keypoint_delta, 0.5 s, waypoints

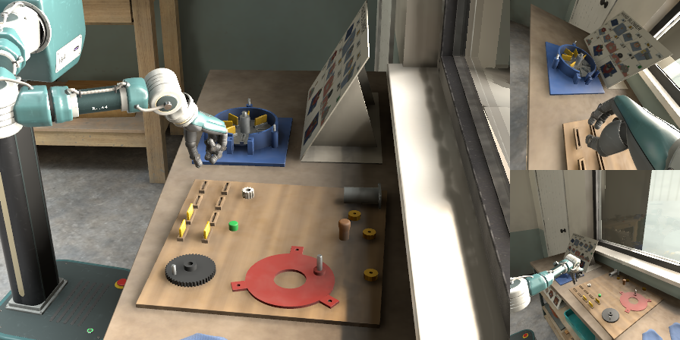R -132 823 1583, -2 100 2, 76 0 65, 16, tips 14 31 125, 24 62 125, 6 62 125, -10 40 66, -21 39 59. Base. Camera 906, -1 47 88, 100 3 0

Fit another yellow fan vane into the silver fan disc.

R481511414498500518506500478t500500500i500500500m500500500r500500500l500500500
